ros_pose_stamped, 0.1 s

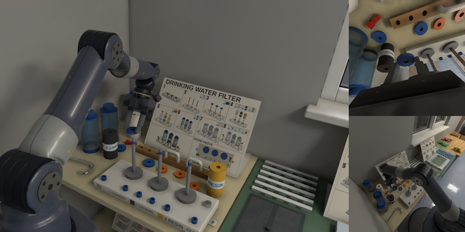R 550 98 138, -47 0 -88, 0 -100 0, 44. Base. Camera -217 -490 686, 79 42 -45, 50 -87 6
pose: {position: {x: 0.5502, y: 0.0984, z: 0.1376}, orientation: {x: 0.970, y: 0.002, z: -0.243, w: 0.001}}
gripper: {position: 0.0435}
base: {forward: 0.0000, left: 0.0000, turn_left: 0.000}

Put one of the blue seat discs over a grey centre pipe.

pose: {position: {x: 0.5225, y: 0.0753, z: 0.1888}, orientation: {x: 0.969, y: 0.002, z: -0.245, w: 0.001}}
gripper: {position: 0.0336}
base: {forward: 0.0000, left: 0.0001, turn_left: 0.000}
